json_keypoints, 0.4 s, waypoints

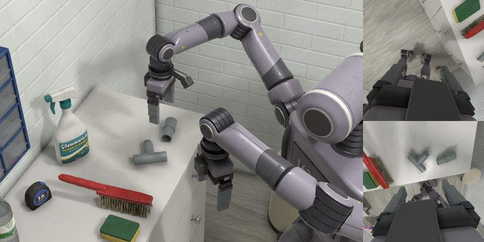R 377 -440 206, 0 0 -100, -72 -69 0, 94. L 400 -55 252, 0 0 -100, 0 -100 0, 94. Camera 869 820 1325, -31 -69 -65, -92 40 0
{"right": {"points": [376.9, -439.4, 326.4, 418.0, -400.0, 206.4, 336.0, -479.2, 206.5]}, "left": {"points": [399.6, -55.1, 372.0, 399.7, -112.2, 252.0, 399.7, 1.8, 252.0]}}

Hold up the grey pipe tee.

{"right": {"points": [393.5, -461.1, 290.6, 444.2, -440.8, 170.9, 344.5, -482.2, 170.3]}, "left": {"points": [399.6, -55.2, 372.0, 399.6, -112.2, 252.0, 399.7, 1.8, 252.0]}}
